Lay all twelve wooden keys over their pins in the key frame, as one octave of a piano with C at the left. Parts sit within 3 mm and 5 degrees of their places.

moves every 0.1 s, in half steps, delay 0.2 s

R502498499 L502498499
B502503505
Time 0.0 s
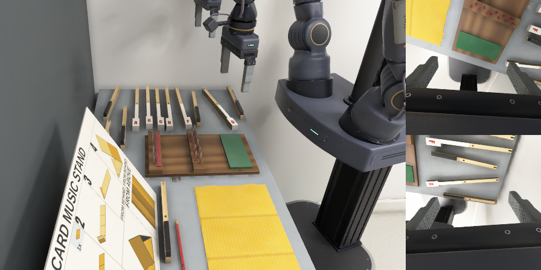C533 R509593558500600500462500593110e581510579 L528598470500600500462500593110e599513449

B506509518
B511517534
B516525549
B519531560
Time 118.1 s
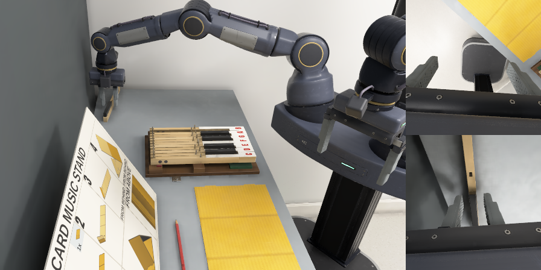C533 R430658537500600500600500500032e502573521 L575598384500600500433500574110e644509407

R503498499500500500500
hold
hold
hold
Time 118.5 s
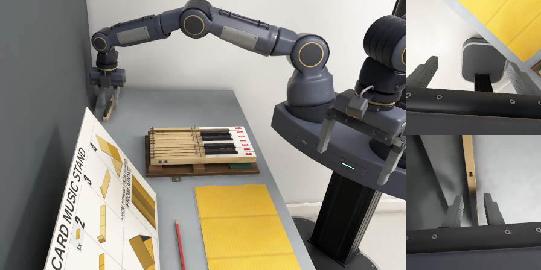C533 R430658537500600500600500500021e502572521 L575598384500600500433500574110e644509407

hold
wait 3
R503470499
R504446501500498500500
R508430498500492500500
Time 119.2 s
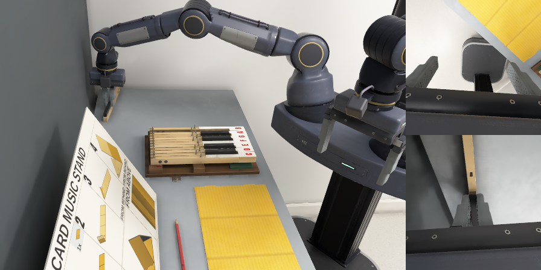C533 R430658537500600500600500500010e502572521 L575598384500600500433500574110e644509407

R516432494500484500500
R525428488500474500500
R537434481500466500500
R551456474500464500500
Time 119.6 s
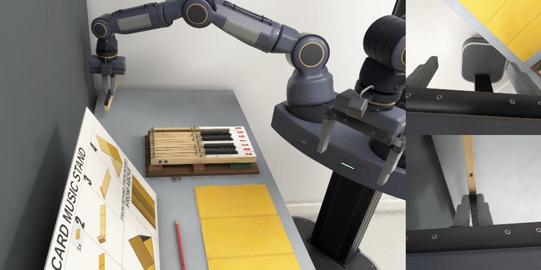C533 R431645537499600500600501506010e505562520 L575598384500600500433500574110e644509407

R563484467501464498500
R570496463501462498500
R576498462500462500500
R579496461500464500500
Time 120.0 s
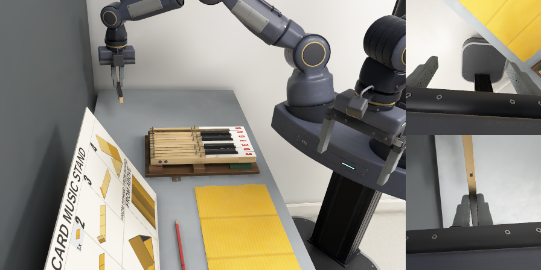C533 R441637531500600500595500532010e512546518 L575598384500600500433500574110e644509407

R577496460500464500500
R578498458501462498500
R577498460501464498500
R577496460498464499500
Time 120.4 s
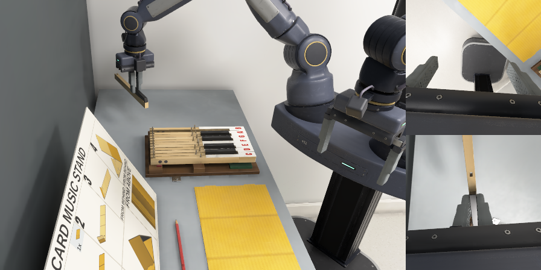C533 R457636523499600500582501558010e522532517 L575598384500600500433500574110e644509407

R577496460498464499500
R577498460500464500500
R577498460500462500500
R577498460500462500500
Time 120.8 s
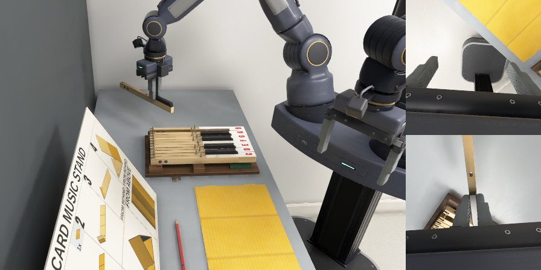C533 R474636514500600500563501578010e531524517 L575598384500600500433500574110e644510407

R577498460501464498500
R576498462501464498500
R576498462500464500500
R573502462500464500500
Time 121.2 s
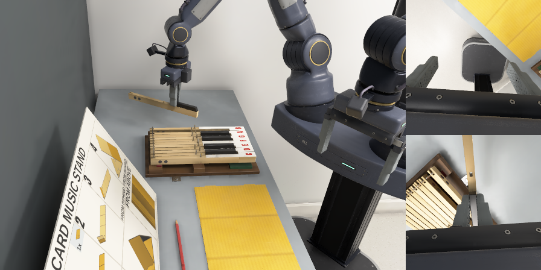C533 R490636505500600500538500593010e539518518 L575598384500600500433500574110e644510407

R565504467500464500500
R552510472498464499500
R540514479498464499500
R529514485500470500500
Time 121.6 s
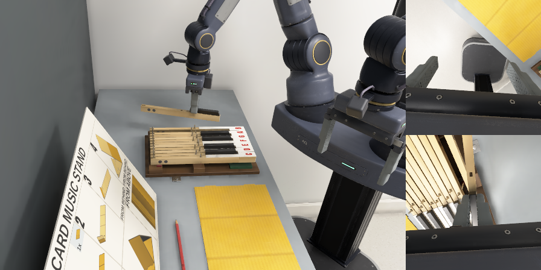C533 R506637497499600500511500599010e545514518 L575598384500600500433500574110e644510406

R517510492500480500500
R508504498500490500500
R504500501
hold
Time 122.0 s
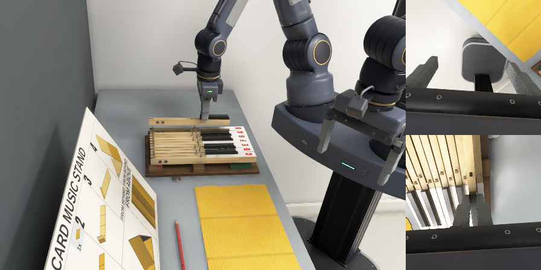C533 R512640493500600500488500599010e544514517 L575598384500600500433500574110e644510406

hold
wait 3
R501500503
hold
hold
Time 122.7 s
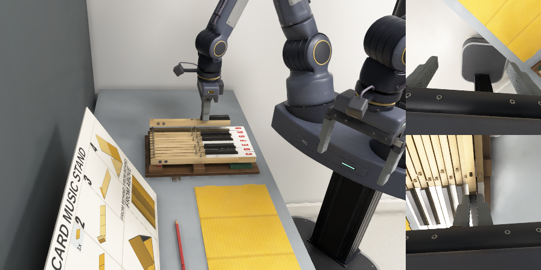C533 R512641493500600500487500599010e544514517 L575598384500600500433500574110e644510407

hold
R503500499
R503504499
R502508501
R502510501
R502512501
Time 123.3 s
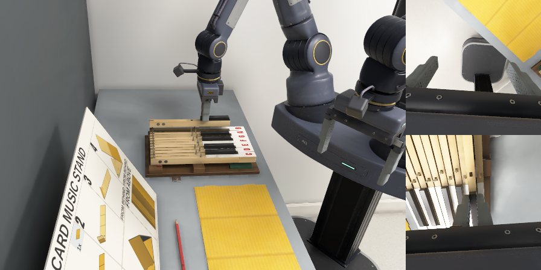C533 R512642493500600500487500599010e543515517 L575598384500600500433500574110e644510407

R502514501
R502520501
R502526501
R502528501
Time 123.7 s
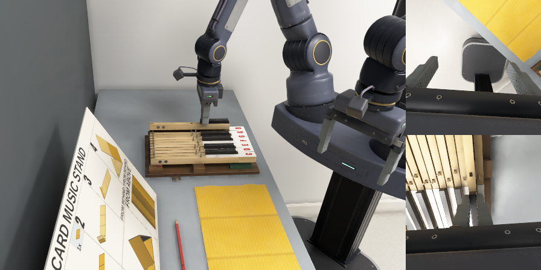C533 R512644493500600500487500599010e541516515 L575598384500600500433500574110e644510407

R503522499500500500510
R503512499500500500508
hold
hold
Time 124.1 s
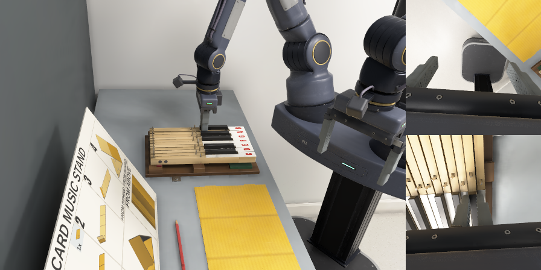C533 R512650493500600500487500599010e536519512 L575598384500600500433500574110e644510407

R502498501
hold
hold
hold
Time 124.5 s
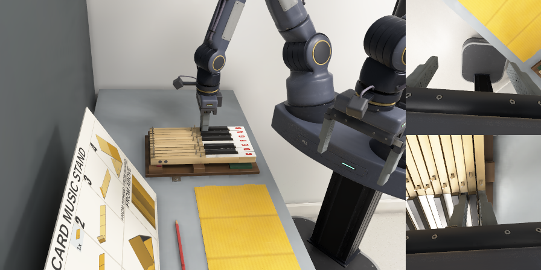C533 R512651493500600500487500599018e536519512 L575598384500600500433500574110e644510407

hold
R502468501
R502434501500500500540
R504412505499500502540
R507404512500500500540
R513402528500500500540
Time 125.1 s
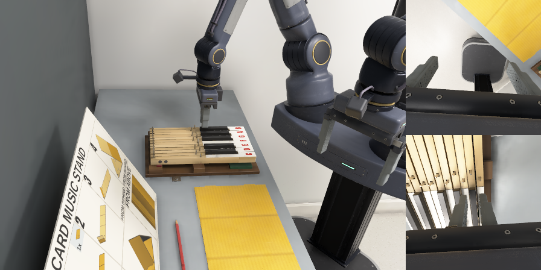C533 R512641493500600500487500599018e546514519 L575598384500600500433500574110e644509407

R515410543500500500540
R515422558501500498540
R515440565501500498540
R512458561500500500535
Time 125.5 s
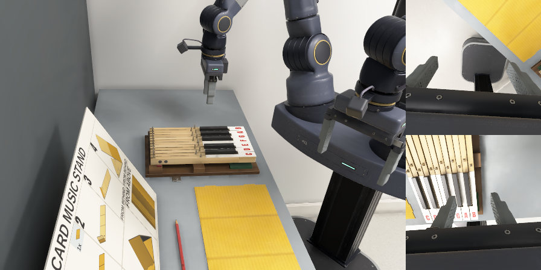C533 R514623499499600499487501599061e562509529 L575598384500600500433500574110e644510406

R510476550
R506490528
R503496509
hold
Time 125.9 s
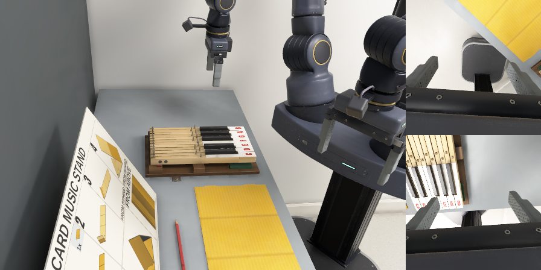C533 R517613511499600499487501599110e575509537 L575598384500600500433500574110e644510406

hold
hold
hold
hold
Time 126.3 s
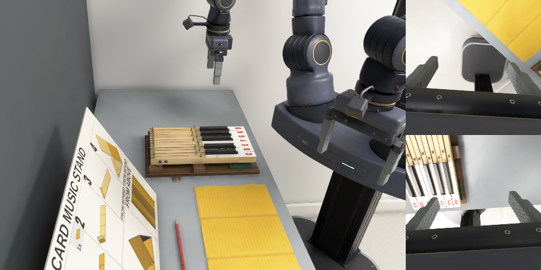C533 R517613513500600500487500599110e576509537 L575598384500600500433500574110e644510406

hold
hold
hold
hold
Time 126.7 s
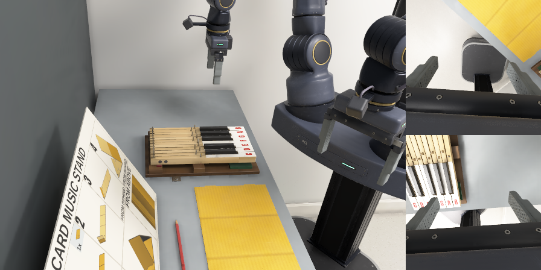C533 R517613513500600500487500599110e576509537 L575598384500600500433500574110e644510406

done
